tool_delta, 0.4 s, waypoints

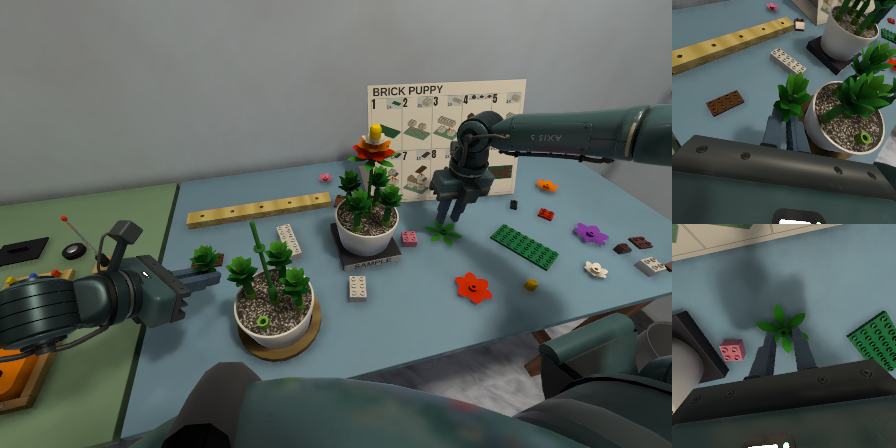R 258 449 472, 0 100 0, 98 0 17, 24. L -216 405 278, 47 61 64, 81 -1 -59, 8. Base. Head -19 45. Camera 497, 0 71 71, 100 0 0

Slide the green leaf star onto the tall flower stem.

L493580462477499517492 B500500500
